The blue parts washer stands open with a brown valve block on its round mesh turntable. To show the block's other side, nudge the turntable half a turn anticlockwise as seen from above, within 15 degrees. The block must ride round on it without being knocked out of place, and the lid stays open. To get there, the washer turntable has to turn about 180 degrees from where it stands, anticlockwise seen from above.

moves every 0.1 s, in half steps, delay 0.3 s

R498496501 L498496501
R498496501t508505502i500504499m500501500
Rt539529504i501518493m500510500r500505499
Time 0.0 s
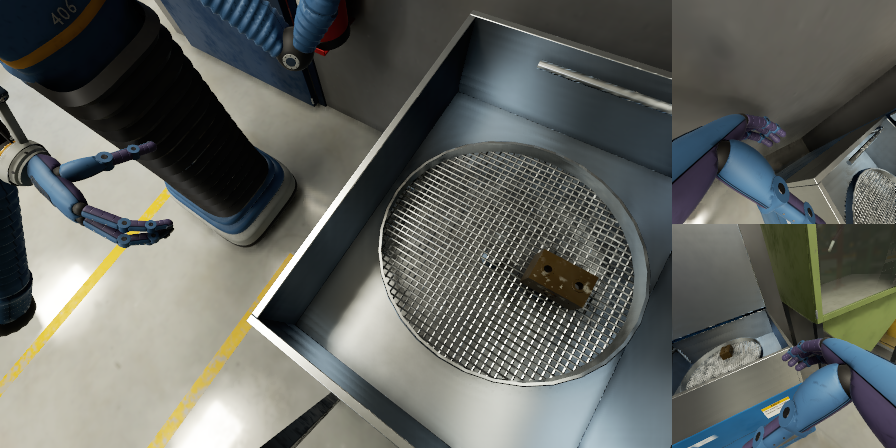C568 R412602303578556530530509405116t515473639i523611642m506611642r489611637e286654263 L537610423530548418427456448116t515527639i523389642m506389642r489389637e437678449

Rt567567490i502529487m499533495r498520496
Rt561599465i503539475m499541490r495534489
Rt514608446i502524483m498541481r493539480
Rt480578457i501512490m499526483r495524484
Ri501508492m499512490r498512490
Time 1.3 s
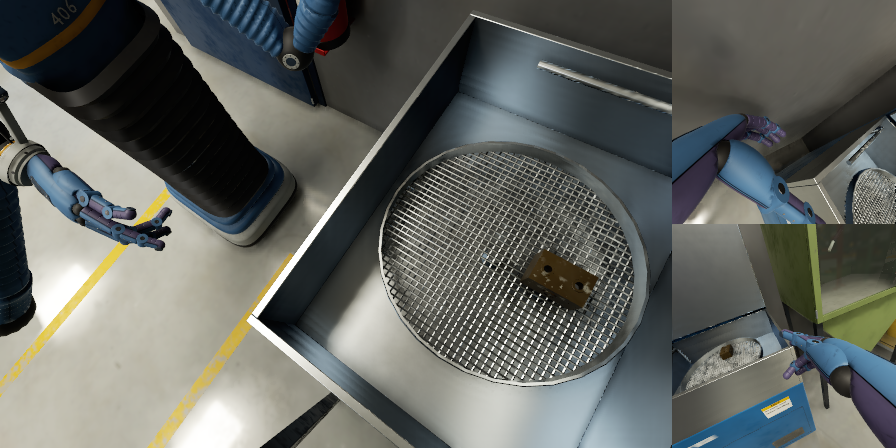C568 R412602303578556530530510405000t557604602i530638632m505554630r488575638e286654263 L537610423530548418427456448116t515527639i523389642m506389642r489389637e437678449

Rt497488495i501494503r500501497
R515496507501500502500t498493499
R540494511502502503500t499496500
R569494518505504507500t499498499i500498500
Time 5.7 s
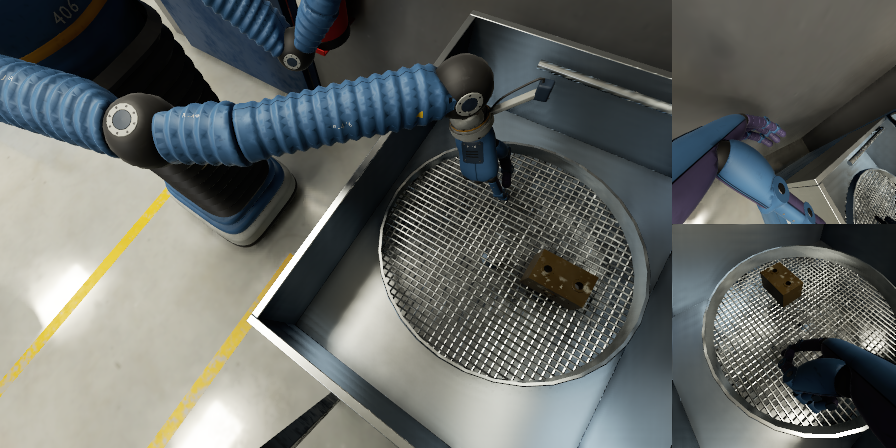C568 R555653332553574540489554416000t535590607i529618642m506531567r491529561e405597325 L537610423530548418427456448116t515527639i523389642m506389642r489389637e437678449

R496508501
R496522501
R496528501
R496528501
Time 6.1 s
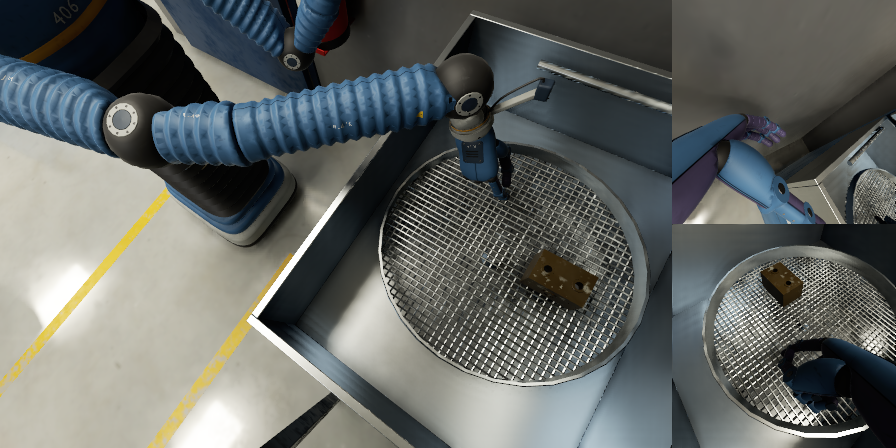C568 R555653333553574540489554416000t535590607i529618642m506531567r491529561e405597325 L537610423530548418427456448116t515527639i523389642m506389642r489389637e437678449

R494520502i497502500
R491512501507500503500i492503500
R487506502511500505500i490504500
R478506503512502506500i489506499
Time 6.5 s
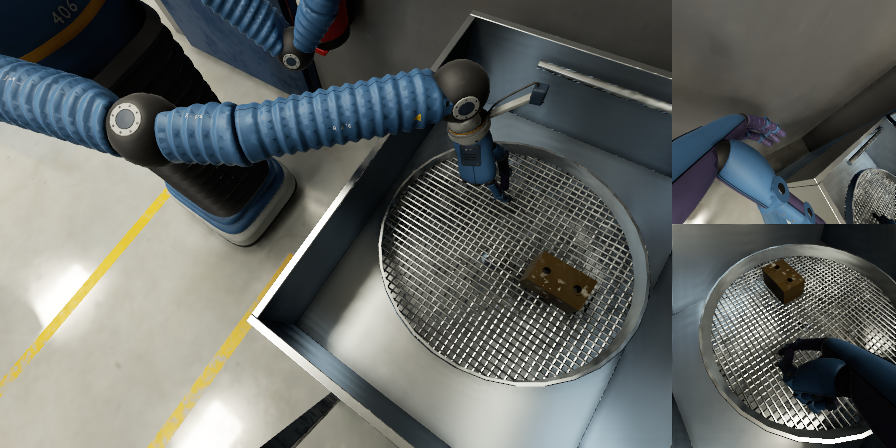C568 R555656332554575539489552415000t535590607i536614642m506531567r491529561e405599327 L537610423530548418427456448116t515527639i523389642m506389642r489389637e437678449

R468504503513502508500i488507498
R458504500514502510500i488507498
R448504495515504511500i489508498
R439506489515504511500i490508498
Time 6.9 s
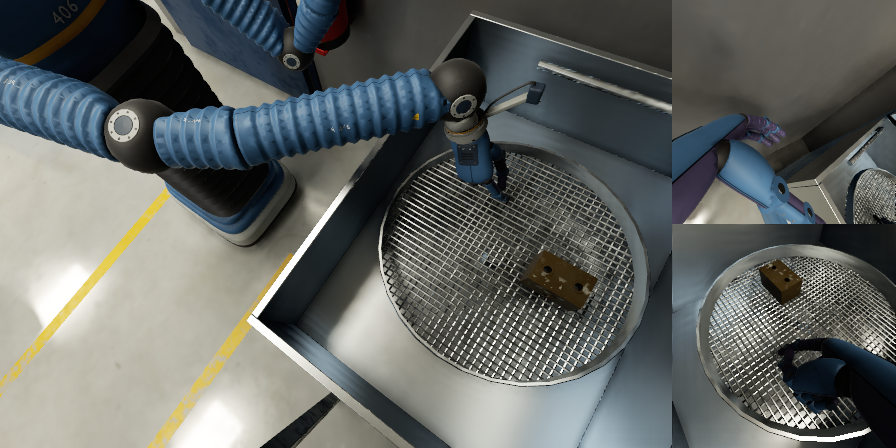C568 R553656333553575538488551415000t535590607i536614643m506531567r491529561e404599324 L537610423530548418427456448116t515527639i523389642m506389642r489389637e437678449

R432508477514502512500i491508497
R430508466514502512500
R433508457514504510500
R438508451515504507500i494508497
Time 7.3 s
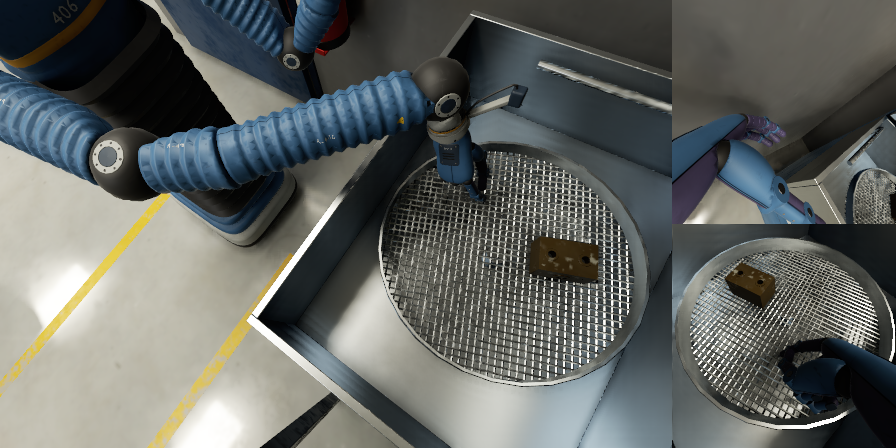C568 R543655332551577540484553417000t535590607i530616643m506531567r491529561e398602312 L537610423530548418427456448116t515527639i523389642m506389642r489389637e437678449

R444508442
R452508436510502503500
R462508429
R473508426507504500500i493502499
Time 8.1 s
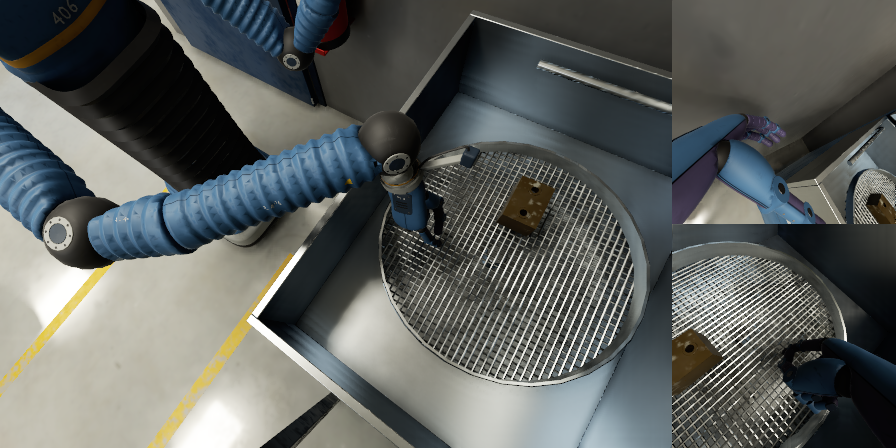C568 R523654309548578540478555419000t535590607i529621641m506531567r491529561e380607287 L537610423530548418427456448116t515527639i523389642m506389642r489389637e437678449

R529508430498502494500i498504499
R538508436497502492500i498505499
R544508447495502493500i499505499
R546508458495502493500i499505498
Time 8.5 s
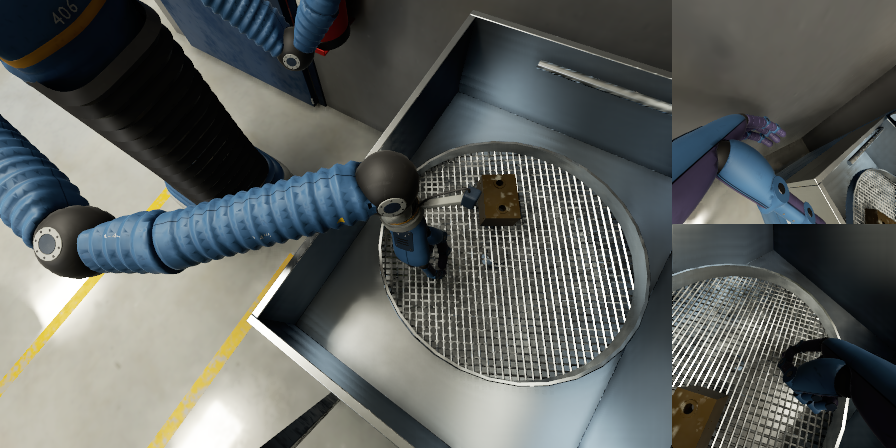C568 R524654293551577537480553418000t535590607i526616642m506531567r491529561e378607285 L537610423530548418427456448116t515527639i523389642m506389642r489389637e437678449

R542508470498502494500i499504498
R535506477498502494500i499504498
R527506486
R519504489500502497500
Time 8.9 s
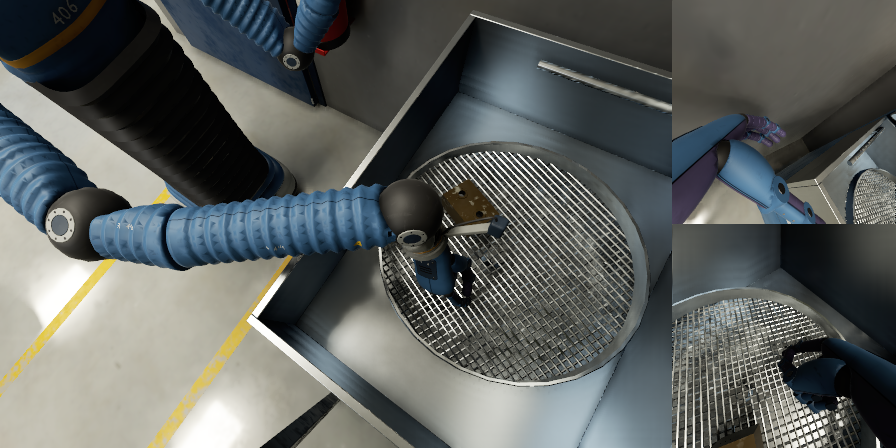C568 R533655283554577534482550415000t535590607i528619642m506531567r491529561e385604292 L537610423530548418427456448116t515527639i523389642m506389642r489389637e437678449

R513504494
R507504495502502499500
R502506496i497503499
hold
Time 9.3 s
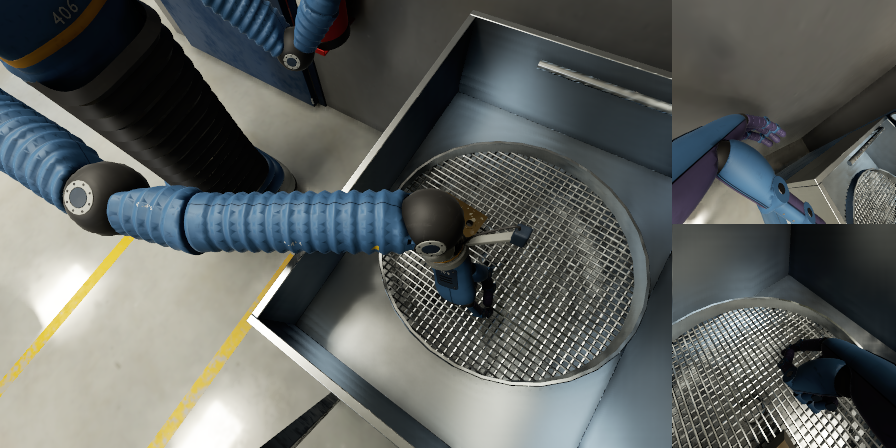C568 R541656279557576532484548414000t535590607i530619641m506531567r491529561e391602301 L537610423530548418427456448116t515527639i523389642m506389642r489389637e437678449

R497504500
Ri497504499
hold
hold
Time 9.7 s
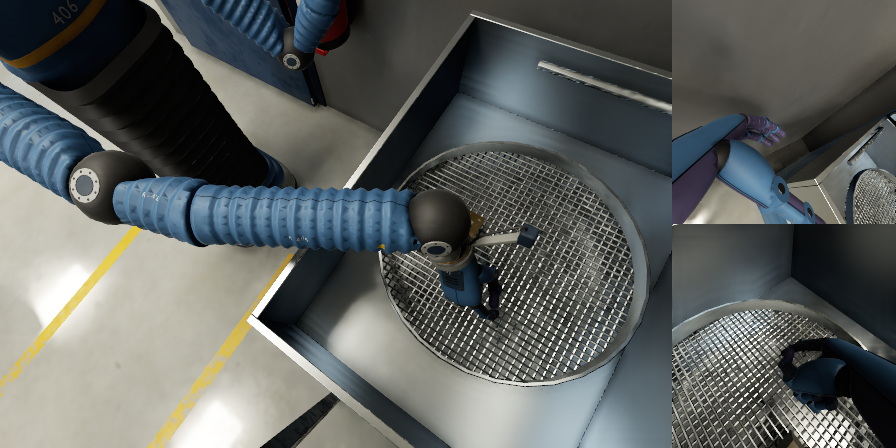C568 R543656278557576531484548414000t535590607i530618642m506531567r491529561e394601304 L537610423530548418427456448116t515527639i523389642m506389642r489389637e437678449

hold
R496500498
R498494497
R500484497
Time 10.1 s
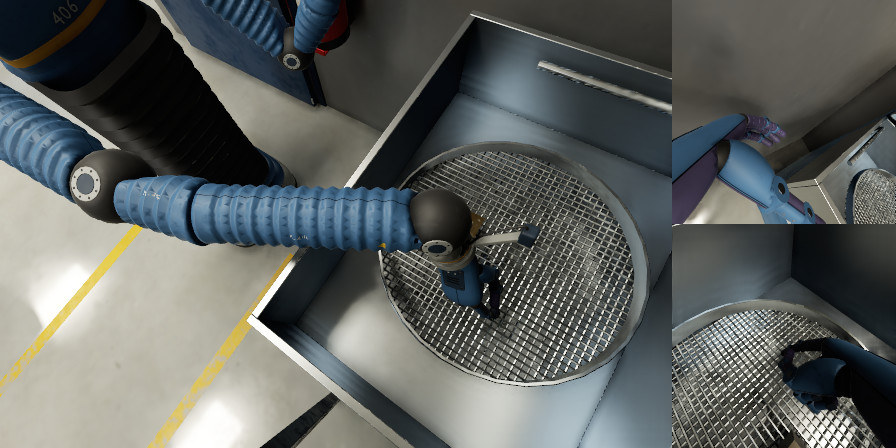C568 R543656278557576531484547413000t535590607i530618642m506531567r491529561e394601304 L537610423530548418427456448116t515527639i523389642m506389642r489389637e437678449

R500472497
R497452500i501499500
R492432503i502497501
R483412504
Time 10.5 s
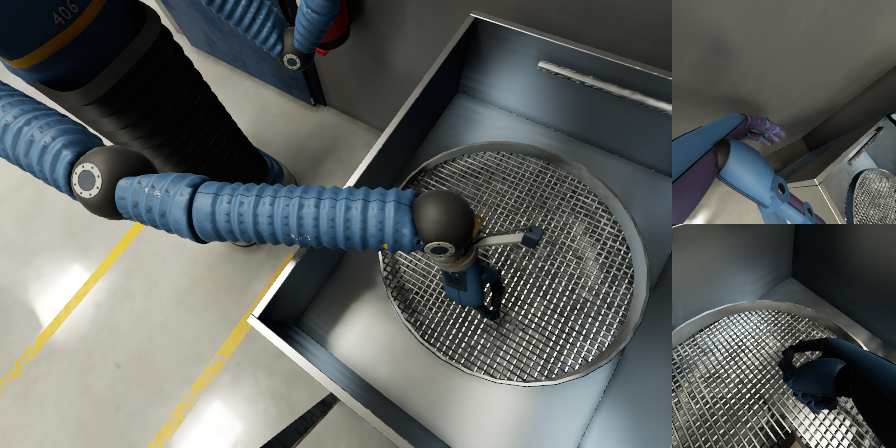C568 R544655277557576531484548414000t535590607i527621641m506531567r491529561e395599306 L537610423530548418427456448116t515527639i523389642m506389642r489389637e437678449

R477402506499500498500
R470400509
R463400514499498498500
R454404518
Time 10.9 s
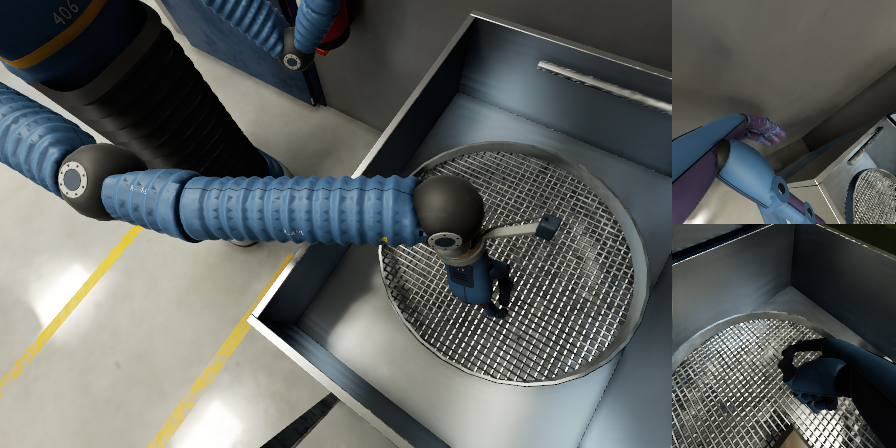C568 R544643278557575532483549414000t535590607i529619642m506531567r491529561e394595302 L537610423530548418427456448116t515527639i523389642m506389642r489389637e437678449

R446410524500498497500
R438418527500496497500
R429424528498496497500
R423434530498496497500
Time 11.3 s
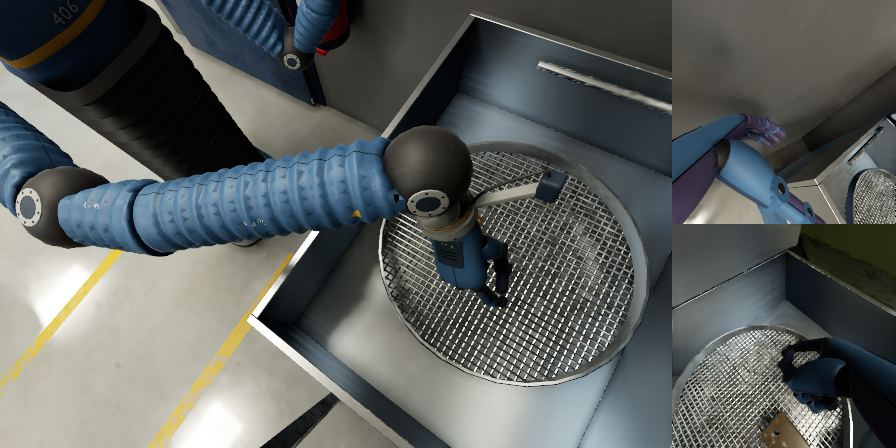C568 R537622280558575531484548413000t535590607i529619642m506531567r491529561e386591291 L537610423530548418427456448116t515527639i523389642m506389642r489389637e437678449

R417442534498496497500
R412454535498494497500
R408462536498494497500
R404474538498494497500
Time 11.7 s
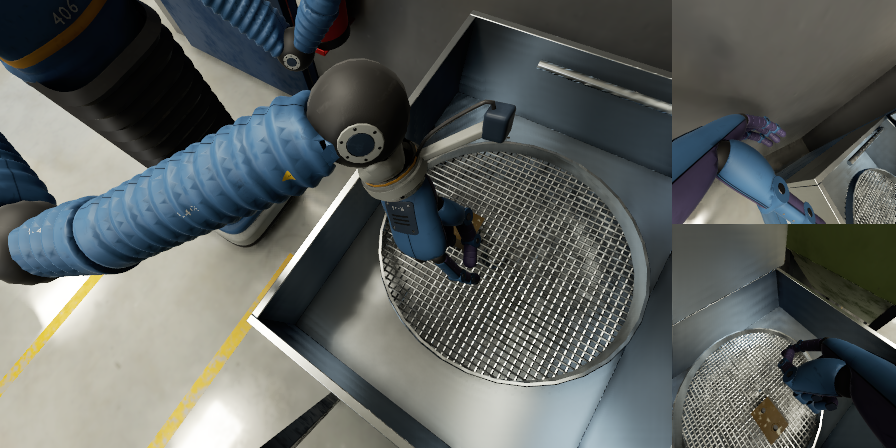C568 R525608285560574530487546412000t535590607i529619642m506531567r491529561e375590278 L537610423530548418427456448116t515527639i523389642m506389642r489389637e437678449

R406482540498496497500
R421490531499496498500
R443494523499496498500
R469500512
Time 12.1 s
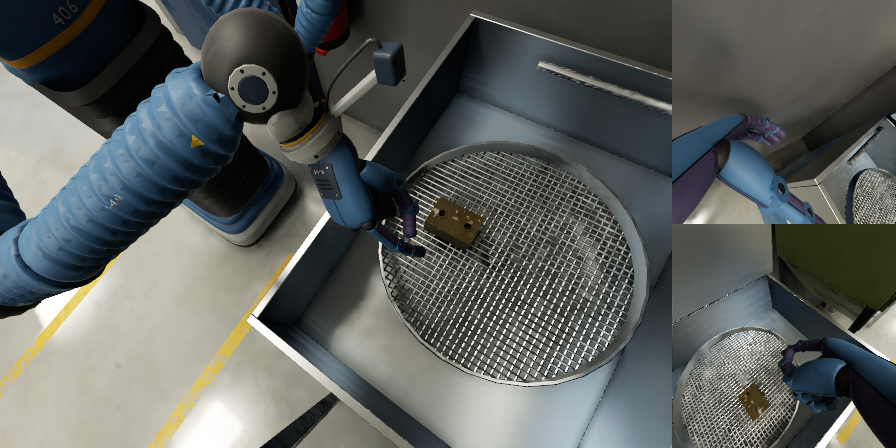C568 R504598294562573530491544411000t535590607i529619642m506531567r491529561e363594268 L537610423530548418427456448116t515527639i523389642m506389642r489389637e437678449

hold
R497498500
hold
hold
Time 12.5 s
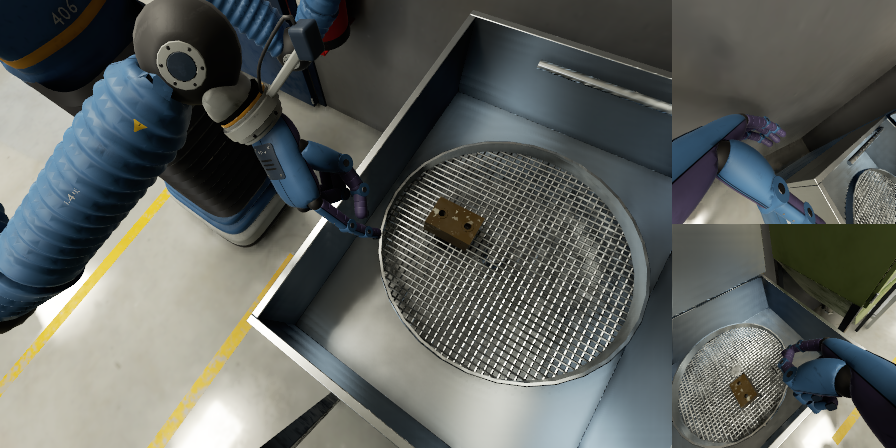C568 R492597299563572530493543410000t535590607i529619642m506531567r491529561e356597263 L537610423530548418427456448116t515527639i523389642m506389642r489389637e437678449

hold
hold
hold
hold
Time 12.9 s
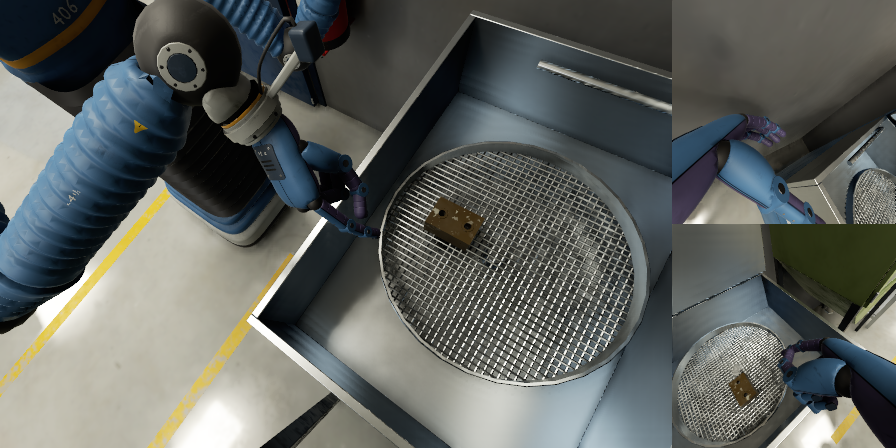C568 R492598299562572530493543410000t535590607i529619642m506531567r491529561e356597263 L537610423530548418427456448116t515527639i523389642m506389642r489389637e437678449

hold
hold
hold
hold
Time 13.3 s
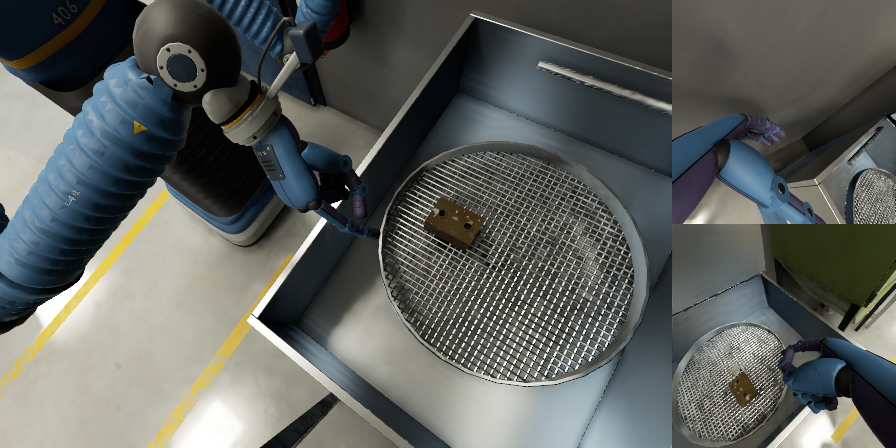C568 R492598299562572530493543410000t535590607i529619642m506531567r491529561e356597263 L537610423530548418427456448116t515527639i523389642m506389642r489389637e437678449

hold
hold
hold
hold
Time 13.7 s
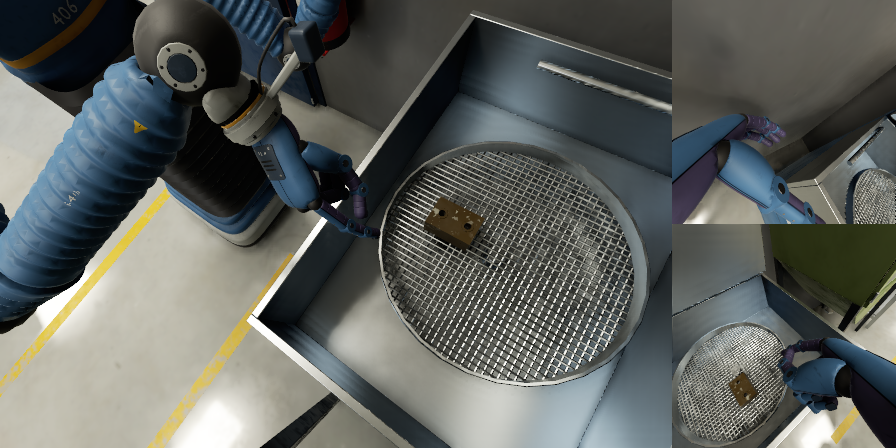C568 R492598299562572530493543410000t535590607i529619642m506531567r491529561e356597263 L537610423530548418427456448116t515527639i523389642m506389642r489389637e437678449

hold
hold
hold
hold
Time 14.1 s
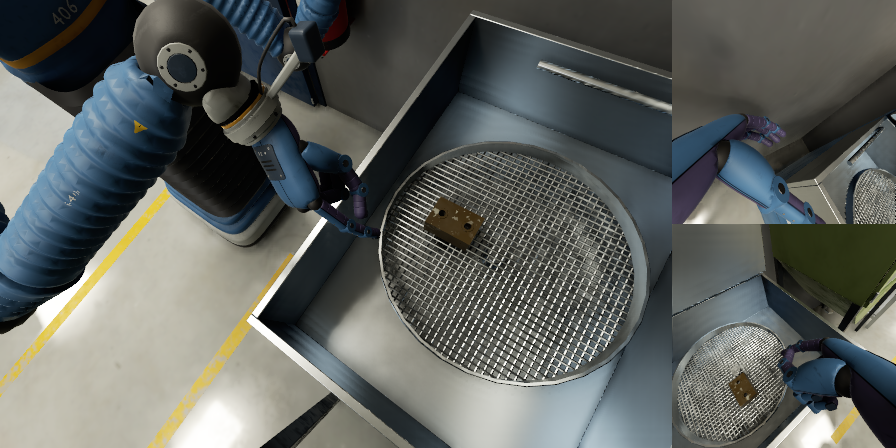C568 R492598299562572530493543410000t535590607i529619642m506531567r491529561e356597263 L537610423530548418427456448116t515527639i523389642m506389642r489389637e437678449

done
